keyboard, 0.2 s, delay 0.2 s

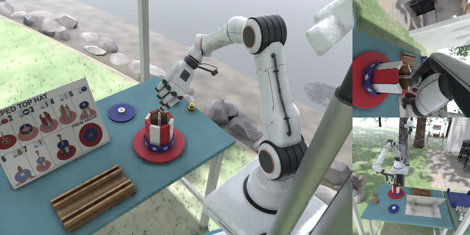R -18 865 1024, -58 81 9, -19 -3 -98, 19, tips 21 38 176, 22 94 178, 9 63 103, -14 56 91, -30 56 84. Base. Camera 1857, 3 68 74, 100 -4 0

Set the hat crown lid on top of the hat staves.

> a19 r3 w18 i6 q10 l4 z16 middle 0 -1 1
